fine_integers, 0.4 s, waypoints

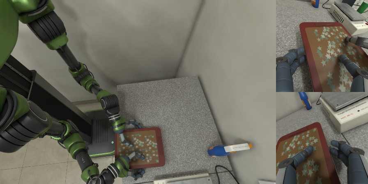R 420 -366 925, 78 -3 -62, -21 -95 -22, 45, tips 0 -32 145, 12 31 147, -12 29 146. L 403 -217 922, 64 -44 -63, -45 -88 17, 90, tips 0 55 145, 12 -54 147, -12 -50 148. Camera 431 -369 1732, 2 46 -89, 99 -12 -4
42025,-36594,92511,-26986,4471,-13068,4486,0,-3186,14493,1151,3104,14676,-1152,2916,14642,40316,-21683,92241,25139,-5018,11168,8979,0,5519,14512,1152,-5375,14677,-1151,-4965,14770

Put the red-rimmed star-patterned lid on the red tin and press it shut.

42092,-36605,94254,-27474,4220,-12653,4698,0,-3323,14636,1152,3183,14698,-1151,3074,14669,40562,-21695,94245,25595,-5495,11187,9027,0,5419,14612,1151,-5338,14685,-1152,-5304,14686
